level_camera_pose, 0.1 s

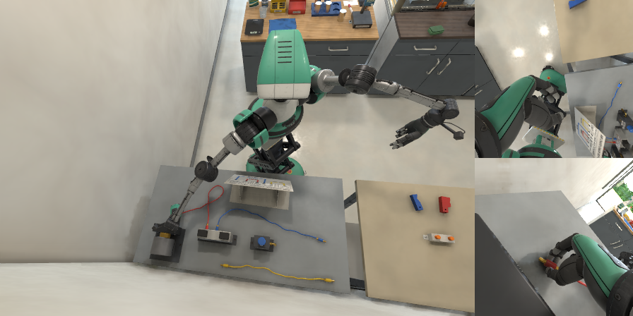R -516 1338 268, -2 100 -1, -26 0 96, 11, tips 15 32 124, 24 58 125, 7 58 125, -10 40 63, -21 39 57. L 601 947 474, -83 49 -28, -43 -87 -24, 29, tips 15 -25 125, 24 -69 126, 7 -69 126, -10 -40 66, -21 -39 59. Base. Camera 1355, -10 90 42, 99 11 0
R371835317498600499474500596011t500500500i500500500m500500500r500500500l500500500 L650737369417549472457413476029t500500500i500500500m500500500r500500500l500500500 B500500500

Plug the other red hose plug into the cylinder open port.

R371835317498600499474500596000t501512497i498493498m499494498r500500498l501501498
